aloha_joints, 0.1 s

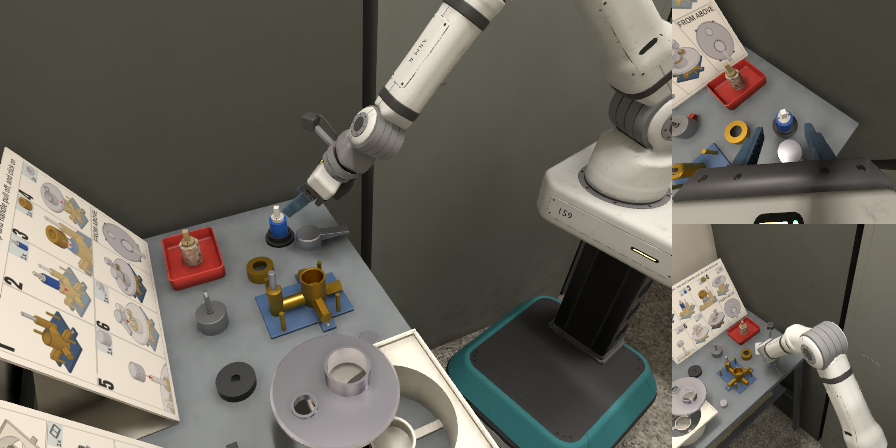R joints 25 36 108 -95 22 -60, 607 -341 109, 36 -58 -73, -84 -54 1, 57. Torso joints 498. Base. Camera 975 290 633, -46 -63 -63, -80 60 -3
[0.428, 0.627, 1.889, -1.654, 0.384, -1.044, 0.52, 0.498, 0.000, 0.000, 0.000]

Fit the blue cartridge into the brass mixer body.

[0.455, 0.713, 1.815, -1.682, 0.370, -1.027, 0.52, 0.498, 0.000, 0.000, 0.000]
